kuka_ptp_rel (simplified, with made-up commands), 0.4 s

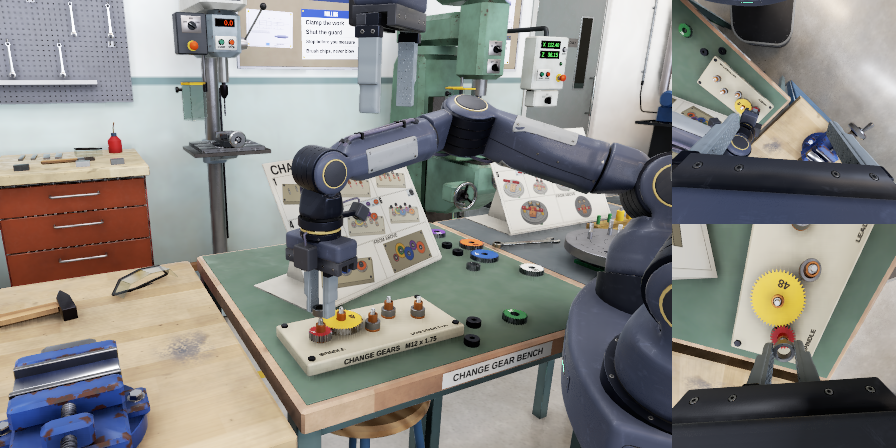R joints -8 77 50 61 -67 81 -14, 542 85 82, 0 0 -100, -96 28 0, 25. L joints -21 9 2 78 -19 100 20, 402 194 417, 0 0 -100, 0 100 0, 110. Torso joints 576. Base. Camera 206 765 449, 40 -87 -29, -91 -42 1

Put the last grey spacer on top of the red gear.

R: PTP_REL {A1 0.10, A2 0.07, A3 -0.13, A4 0.13, A5 -0.06, A6 -0.21, A7 -0.18}
R: GRIP(0.0)
